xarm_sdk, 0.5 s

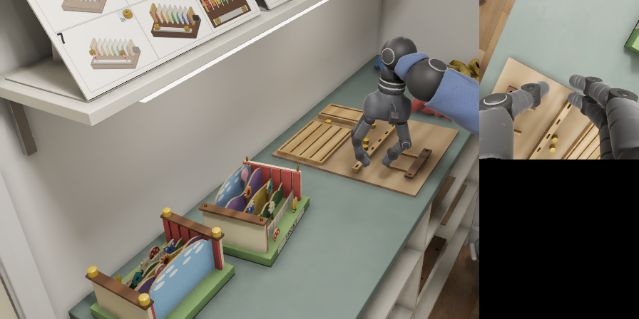R 485 -796 916, 13 0 -99, 94 -31 12, 28, tips 0 -26 177, 15 24 178, -15 25 178. Base. Camera 970 212 1595, -12 -84 -52, -98 19 -7
arm.set_servo_cartesian([485.1, -795.7, 916.5, 172.9, -2.1, 72.0])
arm.set_gripper_position(158)
arm.move_thumb(0.0, -26.3, 177.0)
arm.move_index(15.2, 24.5, 178.1)
arm.move_middle(-15.2, 24.7, 178.0)
base.move(0.0, 0.0, 0.0)

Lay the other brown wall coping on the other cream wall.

arm.set_servo_cartesian([363.8, -839.9, 892.1, 177.0, 0.2, 48.6])
arm.set_gripper_position(159)
arm.move_thumb(0.0, -25.7, 176.9)
arm.move_index(15.2, 24.0, 178.0)
arm.move_middle(-15.2, 24.3, 177.9)
